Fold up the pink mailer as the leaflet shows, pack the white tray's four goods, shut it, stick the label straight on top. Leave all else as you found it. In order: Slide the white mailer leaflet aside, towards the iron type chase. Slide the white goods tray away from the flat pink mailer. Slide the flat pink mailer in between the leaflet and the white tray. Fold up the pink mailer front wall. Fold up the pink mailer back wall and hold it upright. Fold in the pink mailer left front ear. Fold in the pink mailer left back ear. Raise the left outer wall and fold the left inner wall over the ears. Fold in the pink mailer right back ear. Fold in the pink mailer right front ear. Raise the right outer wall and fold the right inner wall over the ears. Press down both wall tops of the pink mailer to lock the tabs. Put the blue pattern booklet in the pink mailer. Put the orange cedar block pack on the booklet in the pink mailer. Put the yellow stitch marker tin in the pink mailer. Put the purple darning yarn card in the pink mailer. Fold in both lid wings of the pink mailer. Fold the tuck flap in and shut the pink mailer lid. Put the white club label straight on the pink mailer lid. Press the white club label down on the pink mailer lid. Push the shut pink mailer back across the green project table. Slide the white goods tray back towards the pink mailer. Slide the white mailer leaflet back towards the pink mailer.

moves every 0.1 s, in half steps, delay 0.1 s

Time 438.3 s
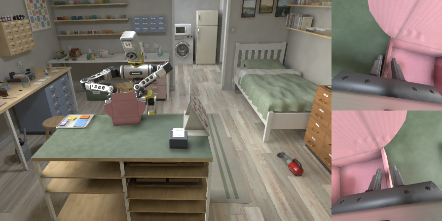C525 R389701672506582443401500490028e322656738 L444700678506582443401500489029e503621725

R446440516504502501525 L568442510504492507500
R425468523508502500500 L556464507509484513500
R410492527512504501513 L529478500514476516500
R399508522516506500500 L514486495518472517500e512496508
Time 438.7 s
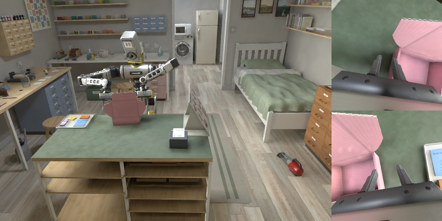C525 R374692677504585448400500492066e313651748 L455690679505586449403493478030e515618731

R395516512516506500511 L512486495517470519500
R393522504516506500500 L511484497516470519500
R395528496518506501509 L509486496516472519500
R397530490518506501500 L509486496516472519500
